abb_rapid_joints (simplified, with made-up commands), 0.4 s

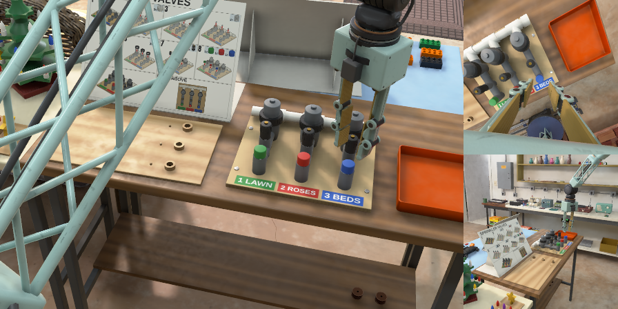R joints 50 47 93 0 40 11, 579 -647 944, 0 -1 -100, -87 -50 0, 45. Torso joints 177. Base. Camera -273 -190 1662, 75 -18 -63, -21 -98 3
MoveAbsJ [49.6,47.3,92.5,-0.1,39.7,10.8], v10, fine, tool0;
g_MoveTo 45.2;
Set_torso [177.0];
Set_base [0.0,0.0,0.0];

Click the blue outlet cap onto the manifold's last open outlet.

MoveAbsJ [51.5,40.2,99.6,0.0,40.1,8.8], v300, fine, tool0;
Set_base [0.0,-0.1,0.0];
